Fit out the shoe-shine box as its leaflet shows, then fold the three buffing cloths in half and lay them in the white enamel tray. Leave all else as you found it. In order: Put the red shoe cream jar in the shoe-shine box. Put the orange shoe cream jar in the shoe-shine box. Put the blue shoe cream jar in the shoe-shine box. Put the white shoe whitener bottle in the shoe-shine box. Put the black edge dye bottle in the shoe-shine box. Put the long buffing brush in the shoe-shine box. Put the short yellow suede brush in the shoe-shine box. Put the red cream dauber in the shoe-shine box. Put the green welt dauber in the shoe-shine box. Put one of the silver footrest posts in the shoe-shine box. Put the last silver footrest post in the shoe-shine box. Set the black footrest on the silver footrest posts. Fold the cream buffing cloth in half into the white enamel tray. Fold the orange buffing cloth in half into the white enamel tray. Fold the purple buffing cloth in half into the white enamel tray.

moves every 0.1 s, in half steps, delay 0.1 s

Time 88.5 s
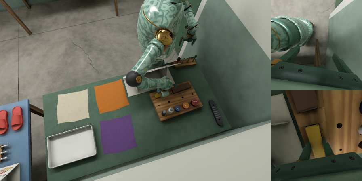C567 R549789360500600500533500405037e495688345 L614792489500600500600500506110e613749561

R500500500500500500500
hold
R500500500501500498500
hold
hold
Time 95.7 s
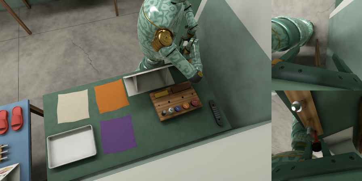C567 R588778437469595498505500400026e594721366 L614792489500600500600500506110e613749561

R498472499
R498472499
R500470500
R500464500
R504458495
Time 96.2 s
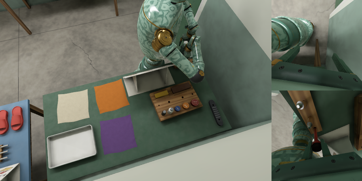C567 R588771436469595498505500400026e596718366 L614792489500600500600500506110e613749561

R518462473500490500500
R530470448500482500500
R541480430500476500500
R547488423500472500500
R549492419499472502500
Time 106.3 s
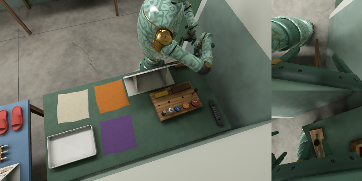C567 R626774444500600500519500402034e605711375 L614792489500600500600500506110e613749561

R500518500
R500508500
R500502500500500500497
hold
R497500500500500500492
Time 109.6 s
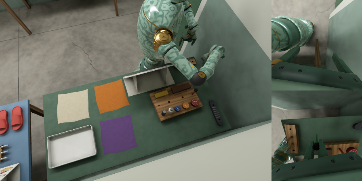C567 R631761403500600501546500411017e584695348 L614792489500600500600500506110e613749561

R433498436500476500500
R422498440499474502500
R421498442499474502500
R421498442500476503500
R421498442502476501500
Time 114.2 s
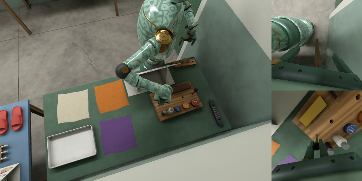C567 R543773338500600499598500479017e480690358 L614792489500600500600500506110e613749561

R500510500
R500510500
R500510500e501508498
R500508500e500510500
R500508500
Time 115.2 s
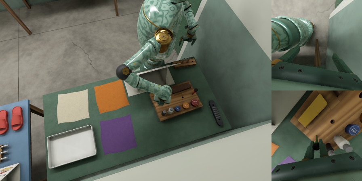C567 R543776337499600499598500479017e480691357 L614792489500600500600500506110e613749561

hold
hold
R499500502500500500517
hold
hold
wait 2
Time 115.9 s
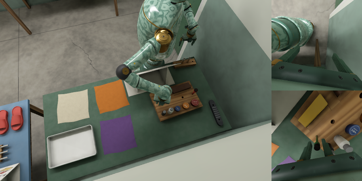C567 R543776338499600499598500479034e480691357 L614792489500600500600500506110e613749561

hold
R500490500
R500472500
R506454502
R518442506502506501500
R537446514502512501505e515498484
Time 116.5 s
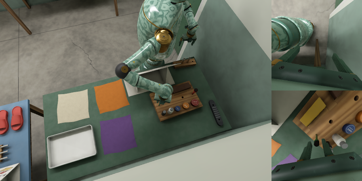C567 R543769338500600499598500479034e479689358 L614792489500600500600500506110e613749561

R563466523502520501500e534512463
R584482529500524500500e554522446
R591490532500526500500
R589490535501526498503
R584492542501524498500
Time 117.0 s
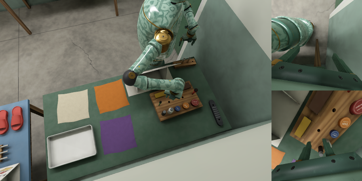C567 R562762345499600500592501460042e490692349 L614792489500600500600500506110e613749561

R581494549501520498500
R577496554500518500500
R577496557500518500500
R577496557500518500500
R577498557501518498500
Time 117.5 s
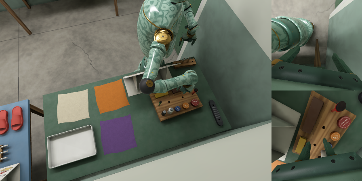C567 R583761358499600500583501444042e513692336 L614792489500600500600500506110e613749561

R576498556501518498500
R575498557501520498500e609494490
R571500562500522500500e612492498
R567502567500522500500
R565504570500524500500
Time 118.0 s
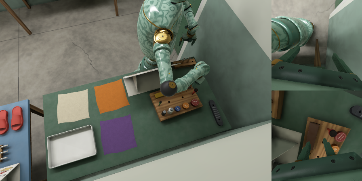C567 R602761374499600500572501430042e542691332 L614792489500600500600500506110e613749561

R562506570501526498500
R562506570501526498500
R562506570500524497500
R561506572498524499500
R548506575500524500500
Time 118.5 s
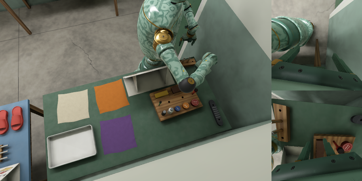C567 R618763393500600500554500416042e569694339 L614792489500600500600500506110e613749561

R523506581501526498500
R499508587501526498500
R483508591501524498500
R478508591500524500500
R478508591500524500500
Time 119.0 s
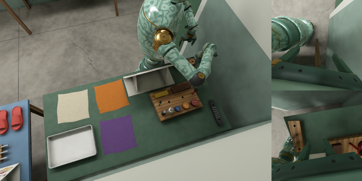C567 R621765415500600500534500406042e587699350 L614792489500600500600500506110e613749561

R476512593500522500500
R475516592501516498500
R477518583500510500500
R481516564500504500500
R487510540
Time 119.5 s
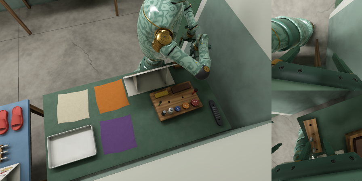C567 R615769438500600500520500402042e600707366 L614792489500600500600500506110e613749561

R492506517
hold
R500500500
hold
hold
hold
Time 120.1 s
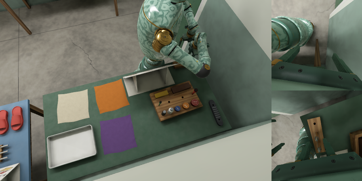C567 R613770441500600500519500402042e602709370 L614792489500600500600500506110e613749561

R500508500
R500520500500500500495
R499532502
R499538502498502499495
R499542502
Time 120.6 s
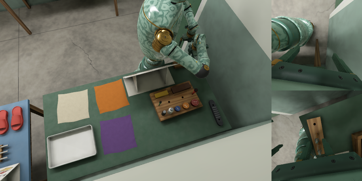C567 R613775442500600500519500402032e602711371 L614792489500600500600500506110e613749561

R499540502
R500532500
R500522500
R500512500
R499504502501500498497
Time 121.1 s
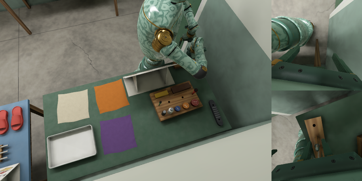C567 R613783442500600500519500402032e601716372 L614792489500600500600500506110e613749561

hold
R498498499
hold
R500500500500500500471
hold
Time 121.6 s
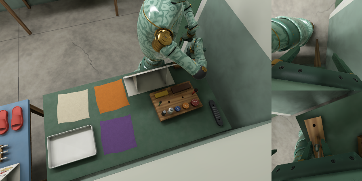C567 R613784442501600500519500402017e600717371 L614792489500600500600500506110e613749561

hold
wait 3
R500490500
R500480500
R500474500
R497474500
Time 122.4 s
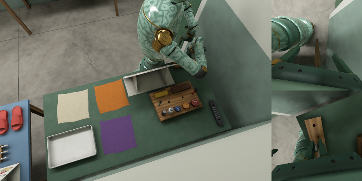C567 R614782442501600500519500402015e601716371 L614792489500600500600500506110e613749561

R497474500
R500474500
R500464500
R500456493500498500500
R508458466499490502500
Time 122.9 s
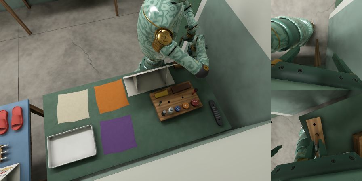C567 R613774442501600500519500402015e602711371 L614792489500600500600500506110e613749561

R515470438499482502500
R521482417502476501500
R522490406500472500500
R524492403500470500500
R523494404500472500500
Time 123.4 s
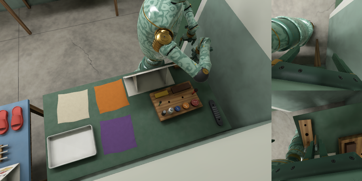C567 R618768425500600500535500406015e594702358 L614792489500600500600500506110e613749561

R524494403500472500500
R520494405500470500500
R502494416500470500500
R480494427498468499500
R460496437498466499500
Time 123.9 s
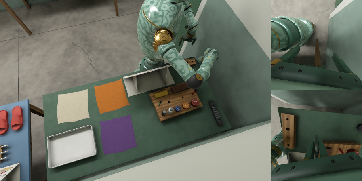C567 R623766401500600501558501419015e580696345 L614792489500600500600500506110e613749561

R451498442500464500500
R446498446500464500500
R445498447500464500500
R446498449499466502500
R447498447499466502500
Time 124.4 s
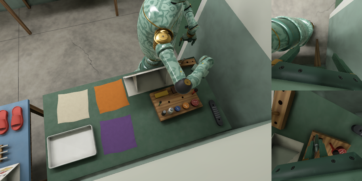C567 R611766386501600501581500442015e561692336 L614792489500600500600500506110e613749561

R446498446500464500500
R445500447500464500500
R445500447500464500500
R443502449499464502500
R442502450499464502500
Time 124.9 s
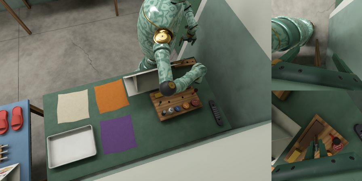C567 R597766371501600501595499470015e539691332 L614792489500600500600500506110e613749561

R441504452500464500500
R441506452500466500500
R441506449500466500500
R442504450499464502500
R442506450499464502500
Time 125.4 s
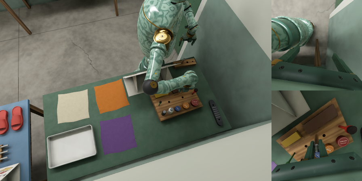C567 R582767358501600501600499502015e515693336 L614792489500600500600500506110e613749561

R437514454500468500500e428508535
R435522457500472500500e429508534
R443524469498480499500e448506531
R459520481499486502500e467500520
R479512491e484500508
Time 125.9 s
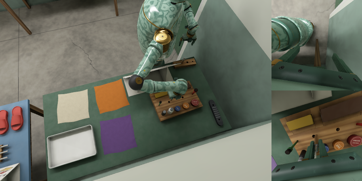C567 R566771346500600501596499528015e497695344 L614792489500600500600500506110e613749561

R492504497500498500500e494502505
Re499498502
hold
hold
hold
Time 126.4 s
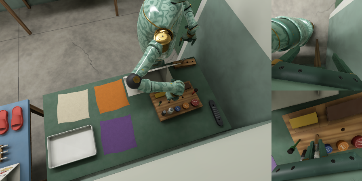C567 R563773345500600500595500531015e495694345 L614792489500600500600500506110e613749561

R503502500
R503506500497500500500
R502510497
R501508498497500500500
R501504498498500499500
hold
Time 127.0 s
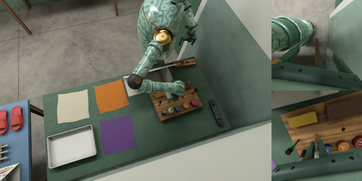C567 R564775345500600499595501531015e497694344 L614792489500600500600500506110e613749561

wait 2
R500500500
hold
R499504502
R499508502
R500510500
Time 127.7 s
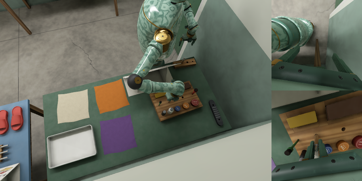C567 R564775345500600499595500531015e497694344 L614792489500600500600500506110e613749561

R500508500
R499508502
R499510502
R500510500
R500508500
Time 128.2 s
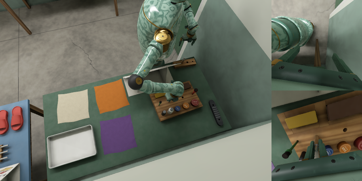C567 R564778345500600499595500531015e498694343 L614792489500600500600500506110e613749561

R500508500
R500508500
R500510500
R499508502
R499504502
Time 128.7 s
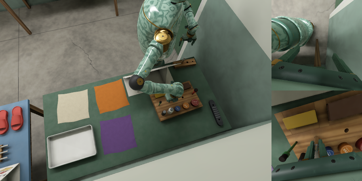C567 R564781345500600499595500531015e499695343 L614792489500600500600500506110e613749561

R500500500
hold
hold
hold
hold
hold
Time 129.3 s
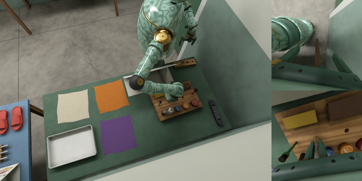C567 R564781345500600499595500531015e499694343 L614792489500600500600500506110e613749561

R500502500
R499506502
R499510502
hold
R498512499
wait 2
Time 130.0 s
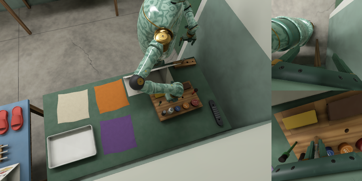C567 R564781345500600498595500531015e499694342 L614792490500600500600500506110e613749561

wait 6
R500500500
R500502500500500500517
hold
hold
hold
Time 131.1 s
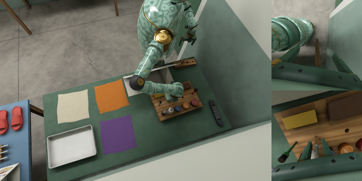C567 R564781345500600499595500531032e499694342 L614792489500600500600500506110e613749561

hold
hold
R499496502
R499478502
R500456500
R502436501500502500500
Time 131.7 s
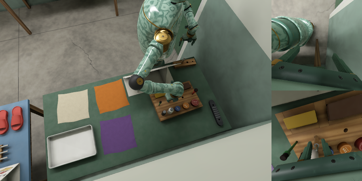C567 R564778345500600498595500531032e498694343 L614792489500600500600500506110e613749561

R508430509500504500503
R524448521499516502500e512504491
R543472533499526502500
R552486540497532500500
R554490541497534500503
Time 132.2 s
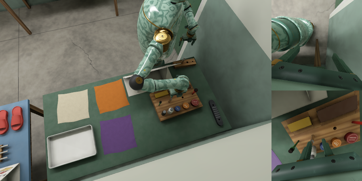C567 R570765350500600497598500518035e499694342 L614792489500600500600500506110e613749561

R553490543497534500500
R554490544497534500500
R554492544497534500500
R554492544497534500504
R553492543497534500500
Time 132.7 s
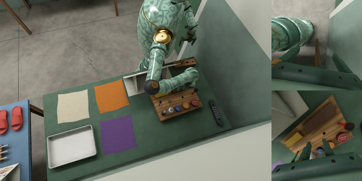C567 R584763361498600494599501487042e519692334 L614792489500600500600500506110e613749561

R551492545497534500500
R550496546497534500500
R547500547496534502500e596490500
R546502548496532502500e595494508
R546500548496532502500
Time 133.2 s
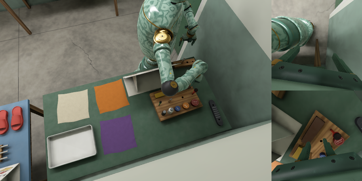C567 R598762373495600492591501458042e544691332 L614792489500600500600500506110e613749561

R544502551496534502500
R545502550496534502500
R546502548496532502500
R548502549496532502500
R545502550496534502500
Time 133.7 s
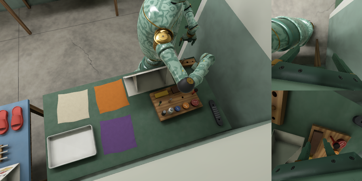C567 R609763386490599490574501433042e567692338 L614792489500600500600500506110e613749561

R544502551498534503500
R534502554498532503500
R521504561498532503500
R499506570498534503500
R479508577496534505500
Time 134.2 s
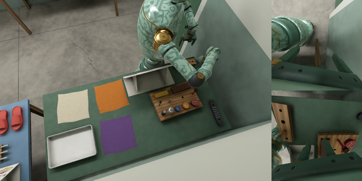C567 R618764401484598492550501414042e584696348 L614792489500600500600500506110e613749561

R469508582496532505500
R468508584499532504500
R468506584499534504500
R468508581499532504500
R469514582499522504500
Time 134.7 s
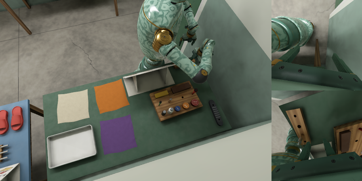C567 R610766423478597495522500402042e594704358 L614792489500600500600500506110e613749561

R469520582500512503500
R476518567500506500500
R483512548
R492506524
hold
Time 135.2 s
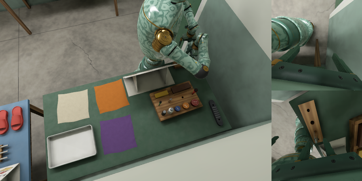C567 R604770439476597496513500401042e601712370 L614792489500600500600500506110e613749561

hold
hold
hold
R496508499
R493520500500500500495
R490530497
